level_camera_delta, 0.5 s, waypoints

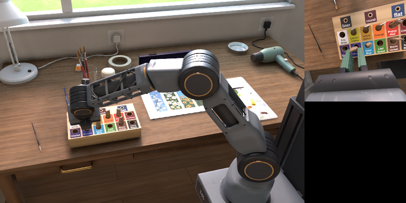R -208 688 785, -13 85 51, 97 -1 25, 15. Base. Camera 794, 2 61 79, 100 -3 0

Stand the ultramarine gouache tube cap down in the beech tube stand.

R497512511500500500485 B500500500
